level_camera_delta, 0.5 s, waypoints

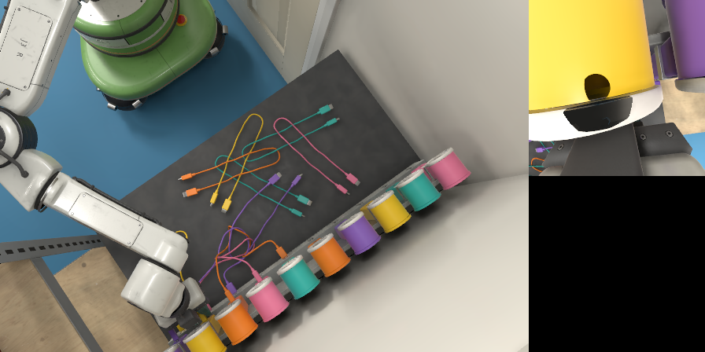R -135 985 -194, 25 90 -36, -82 -1 -58, 20. Base. Camera 1124, 0 100 10, 100 0 0

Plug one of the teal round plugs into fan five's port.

R499484513501499500501 B500500500
